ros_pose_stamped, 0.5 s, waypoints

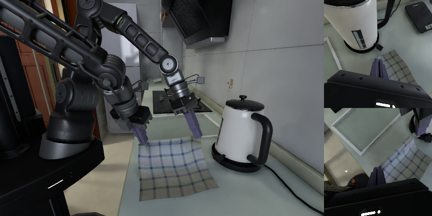R 263 311 904, -12 43 -89, 97 26 0, 2. L 396 452 911, 45 7 -89, 15 -99 0, 2. Camera 613 14 1166, -63 71 -31, 75 66 -1
right_pose: {position: {x: 0.2630, y: 0.3106, z: 0.9038}, orientation: {x: -0.593, y: -0.771, z: -0.139, w: 0.183}}
right_gripper: {position: 0.0019}
left_pose: {position: {x: 0.3963, y: 0.4519, z: 0.9108}, orientation: {x: -0.970, y: -0.075, z: -0.231, w: 0.016}}
left_gripper: {position: 0.0018}

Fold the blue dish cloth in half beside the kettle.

right_pose: {position: {x: 0.3144, y: 0.2649, z: 0.8764}, orientation: {x: -0.597, y: -0.776, z: -0.122, w: 0.161}}
right_gripper: {position: 0.0002}
left_pose: {position: {x: 0.4482, y: 0.4065, z: 0.8837}, orientation: {x: -0.976, y: -0.076, z: -0.204, w: 0.016}}
left_gripper: {position: 0.0016}
